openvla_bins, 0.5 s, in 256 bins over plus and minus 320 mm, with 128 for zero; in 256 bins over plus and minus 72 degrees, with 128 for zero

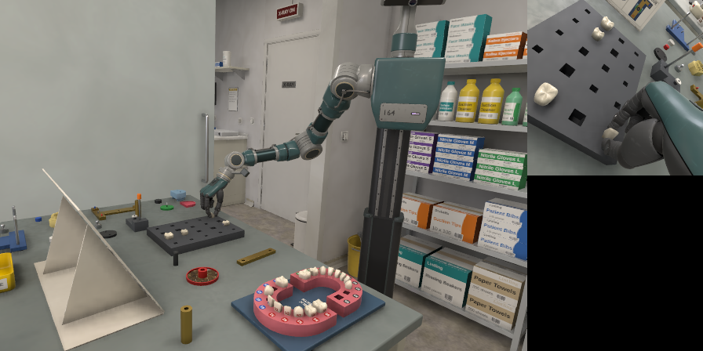R -196 146 1278, -5 98 21, -77 10 -63, 2, tips 15 34 124, 16 58 125, 7 43 73, -10 40 65, -21 39 58. Base. Camera 459, 4 -98 -21

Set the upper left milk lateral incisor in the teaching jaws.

130 111 123 128 128 128 0 128 128 128 128 128 128 128 128 126 128 128 126 128 128 127 128 128 128
